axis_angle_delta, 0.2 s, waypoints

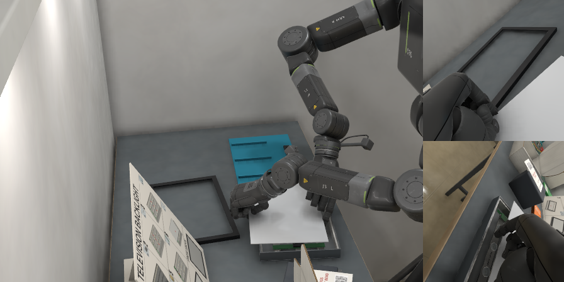R 327 114 836, 25 -1 -97, 11 99 1, 63, tips 18 -7 123, 15 97 125, 6 43 74, -10 41 66, -22 39 60. L 515 99 832, 2 -21 -98, -92 39 -10, 0, tips 21 -44 80, 19 -41 122, 6 -43 74, -10 -40 66, -22 -39 60. Base. Camera 693 1589 1827, -6 -89 -46, -99 9 -5

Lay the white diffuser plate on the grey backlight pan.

right position: 0.3 -0.1 -0.7; rotation: -0.18 -0.54 -0.83 0.4; gripper: 6.3; thumb: -0.2 -0.1 -0.1; index: -0.2 0.0 0.0; middle: 0.0 0.0 0.0; ring: 0.0 0.0 0.0; little: 0.0 0.0 0.0
left position: -0.2 0.0 -1.1; rotation: 0.77 0.04 -0.64 0.5; thumb: 0.0 -0.1 0.0; index: 0.1 0.6 -0.3; middle: 0.0 0.1 0.0; ring: 0.0 0.0 0.0; little: 0.0 0.1 0.0
base: 0.0 0.0 0.0
